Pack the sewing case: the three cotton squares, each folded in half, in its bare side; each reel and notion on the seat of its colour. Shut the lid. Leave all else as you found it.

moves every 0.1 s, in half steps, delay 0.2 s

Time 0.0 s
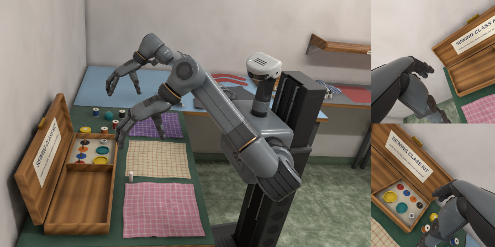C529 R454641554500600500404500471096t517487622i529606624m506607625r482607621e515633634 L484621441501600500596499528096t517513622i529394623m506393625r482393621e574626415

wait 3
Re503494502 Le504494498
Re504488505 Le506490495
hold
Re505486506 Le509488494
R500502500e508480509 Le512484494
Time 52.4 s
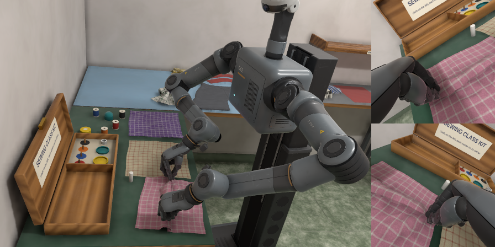C529 R509695495503598479400501494000t514541624i523547624m506551625r486543556e507644594 L510695447502598521600498503000t516458624i524447625m506448625r487459564e604601406

L502500501496498502500t501528500i502474499
L502502501496498502500m500485498
L502500501496496502500
L502500501494496501500
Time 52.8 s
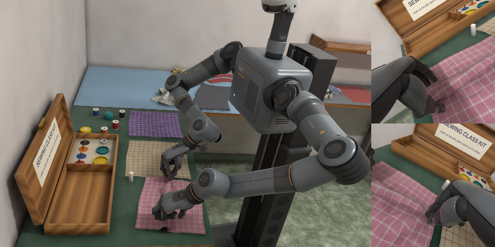C529 R509695495503598479400501494000t514541624i523547624m506551625r486543556e507644594 L510695447500598519600499504056t517489624i527417625m506417625r487460566e604601406

L500500503494498501500
L502502504496498502500
L503502502496496502500
L502502501
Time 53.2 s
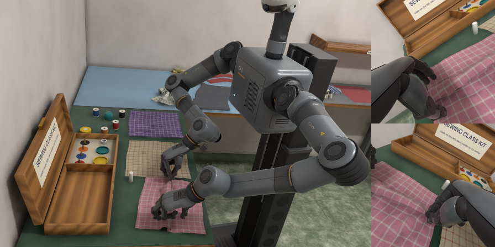C529 R509695495503598479400501494000t514541624i523547624m506551625r486543556e507644594 L511696447499599515600500507061t517492624i527415625m506415624r487460567e605603406

L502502501497498500500
L502504501497498500500
L500506503497500500500
L502508501497500500500
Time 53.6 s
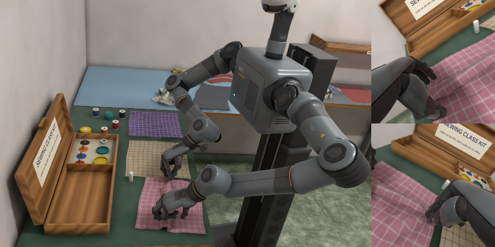C529 R509695495503598479400501494000t514541624i523547624m506551625r486543556e507644594 L511696447498599513600501509061t517492624i527415625m506415624r487460567e605604406

L502510501497498500500
L500512503497498500500
L502512501
L502514501497500500500
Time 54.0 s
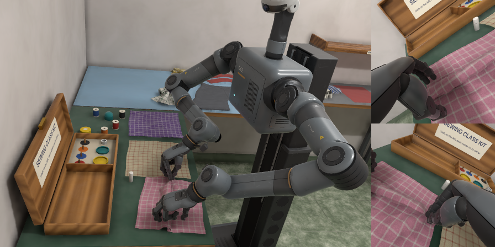C529 R509695495503598479400501494000t514541624i523547624m506551625r486543556e507644594 L511698447498599511600501510061t517492624i527415625m506415624r487460567e605606407

L500514500
L500512500
L502508501499500502500
L502506501
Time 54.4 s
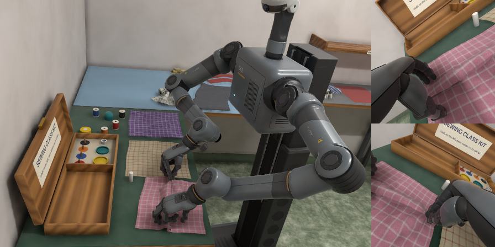C529 R509695495503598479400501494000t514541624i523547624m506551625r486543556e507644594 L511701447497600509600502510061t517492624i527415625m506415624r487460567e605609407

L500506500
hold
hold
hold
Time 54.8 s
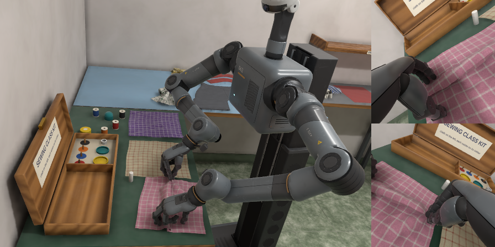C529 R509696495503598479400501494000t514541624i523547624m506551625r486543556e507644594 L511702447497600509599502510061t517492624i527415625m506415624r487460567e605610407

hold
L500502500
hold
L502504501
L502504501
hold
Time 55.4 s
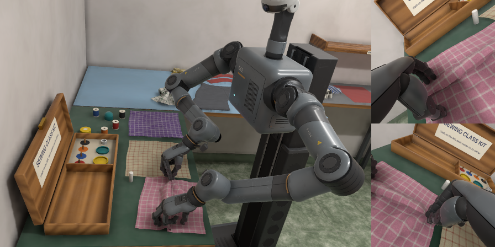C529 R509695495503598479400501494000t514541624i523547624m506551625r486543556e507644594 L511703447497600509599502510060t517492624i527415625m506415624r487460567e605610407

L500506500
L500504500
hold
hold
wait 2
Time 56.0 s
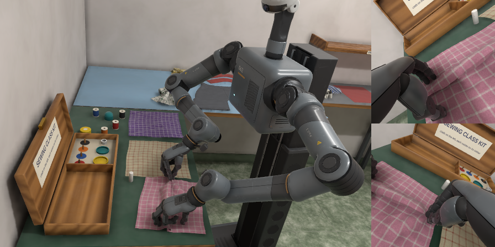C529 R509695495503598479400501494000t514541624i523547624m506551625r486543556e507644594 L511703447497600509599502510061t517492624i527415625m506415624r487460567e605610407

Lt501499499
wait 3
Lt500495500i500503500m500503500
Lt500490501i499508500m500508501
Lt500486501i499512500m500512501
Li499512500m500512500
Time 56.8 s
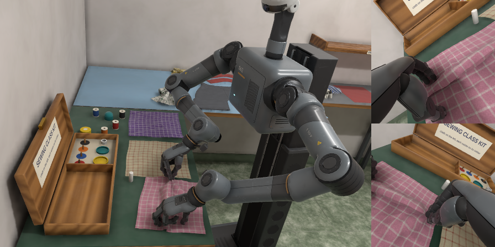C529 R509695495503598479400501494000t514541624i523547624m506551625r486543556e507644594 L511703447497600509599502510057t516491623i527418625m506417624r487460567e605611407

Lt500489500i499512500m500513500
Lt501498499i500501500m500502499
Lt501488498i500504499m500504498r500499498
Lt502480496i499507498m500507497r500500497
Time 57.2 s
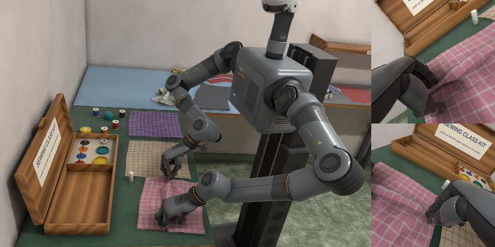C529 R509695495502598479400501494000t514541624i523547624m506551625r486543556e507644594 L512703448497600509599502510036t516483624i525431625m506430625r487460567e605610407

L497502500t502477496i499510498m500509498
Lt501483496i499508498m500507498r500500497
L500500500t501490498i499506499m500506499r500500497
Li500505499m500505499r500500497
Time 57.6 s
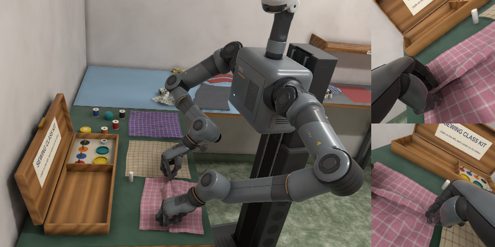C529 R509696495503598479400501494000t514541624i523547624m506551625r486543556e507644594 L511703448497600509599502510008t518463620i525439623m506437622r487460563e605611407

Lt500496500i500504500m500505500r500500497
Lt500498500i500504500
Lt499501501i500502500m500501501r500499497
Lt499503501i500502500
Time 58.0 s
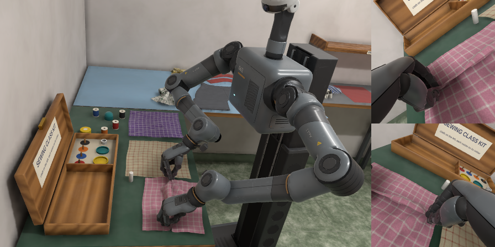C529 R509695495503598479400501494000t514541624i523547624m506551625r486543556e507644594 L511703447497600509599502510000t518459620i524443623m506442622r487460560e605611407

Lt500501501i500503500m500502501
Lt501494498i500505499m500505499r500499499
Lt501490497i499506498m500506498
Lt501489496i499507498m500506498r500499499
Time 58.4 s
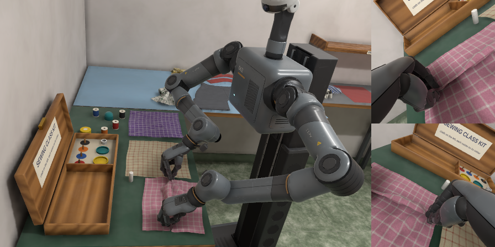C529 R509695495503598479400501494000t514541624i523547624m506551625r486543556e507644594 L511703447497600509599502510000t518460621i524445623m506444623r487459557e605611407

Lr500499499
hold
Lt501488496i499508497m500506498
hold
R500498500 L500496500i499509497
L500492500t501487495m500507497
R500494500 L500484500
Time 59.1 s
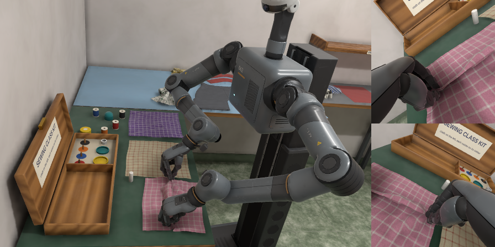C529 R509695495503598479400501494000t514541624i523547624m506551625r486543556e507644594 L511703447497600509599502510000t518460622i524445624m506445623r486457556e605610407

R500492500 L500476500
R498492499 L500470500t501486495i499510497
R497490500 L500466500
R497488500e493490500 L500466500m500507497
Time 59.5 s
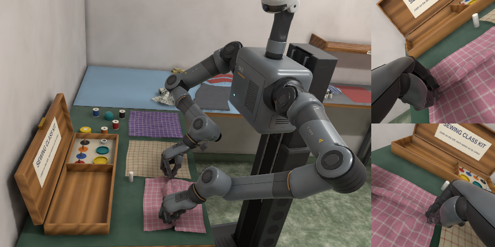C529 R509694495503598479400501494000t514541624i523547624m506551625r486543556e506644594 L511698447497600509599502510000t518460622i524445624m506446623r486457556e606607407

R500488500 L500468500i499510496
R498488499 L499470502t501485495m500507497
R497486500 L497472500
R494482501 L496472499500498500500
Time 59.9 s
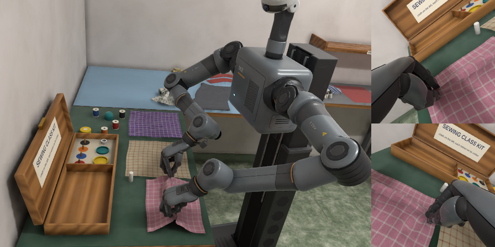C529 R509691495503598479400501494000t514541624i523547624m506551625r486543556e505642593 L511691448497600509599502510000t518461622i524446625m506446623r486457556e606601406

R493478500500498500500 L496470499t501484494i499511496m500508496
R490474497503498500500 L494466501
R490472497 L491466498501500498500
R488468499502498501500 L490466497
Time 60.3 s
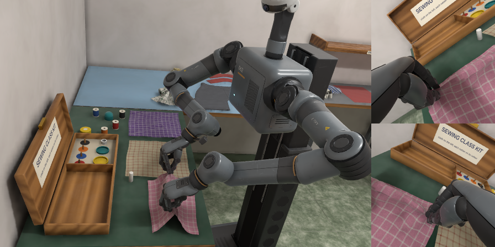C529 R507687495503598480400501493000t514541624i523547624m506551625r486543556e504641594 L510685447497600509599502511000t518460622i524445625m506446624r486457556e607596407

R487468500502498501500e487482498 L490466497
R486466499 L490466500
R485464496503498500500 L488464499501498498500
R485464496504498501500 L488464499
